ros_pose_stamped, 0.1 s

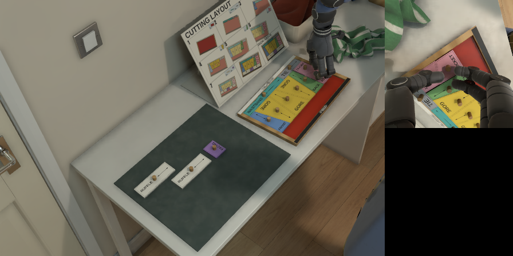R 578 -361 38, -3 1 -100, -82 57 3, 16, tips 0 -21 159, 15 20 161, -15 17 159. Camera -47 860 1313, 48 -44 -76, -75 -66 -9
pose: {position: {x: 0.5779, y: -0.3606, z: 0.0381}, orientation: {x: 0.465, y: -0.885, z: -0.011, w: 0.012}}
gripper: {position: 0.0165}
thumb: {thumb_x: 0.0000, thumb_y: -0.0209, thumb_z: 0.1585}
index: {index_x: 0.0152, index_y: 0.0196, index_z: 0.1608}
middle: {middle_x: -0.0152, middle_y: 0.0166, middle_z: 0.1592}

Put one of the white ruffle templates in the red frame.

pose: {position: {x: 0.5826, y: -0.3331, z: 0.0490}, orientation: {x: 0.465, y: -0.885, z: -0.011, w: 0.013}}
gripper: {position: 0.0175}
thumb: {thumb_x: 0.0000, thumb_y: -0.0207, thumb_z: 0.1586}
index: {index_x: 0.0152, index_y: 0.0193, index_z: 0.1599}
middle: {middle_x: -0.0152, middle_y: 0.0178, middle_z: 0.1593}
